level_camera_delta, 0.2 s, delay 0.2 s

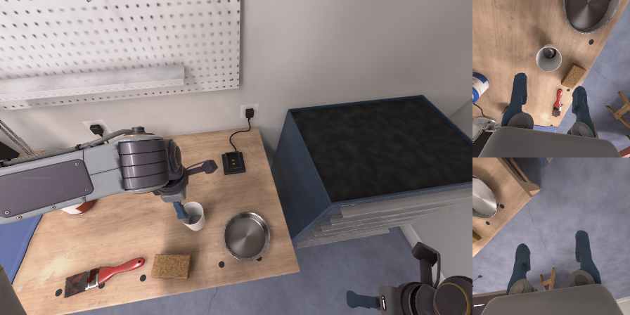R 250 427 -26, 0 100 0, 96 0 -26, 72. L -134 455 189, 0 100 0, 13 0 -99, 72. Base. Camera 690, 0 83 56, 100 0 0

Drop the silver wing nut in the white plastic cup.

done
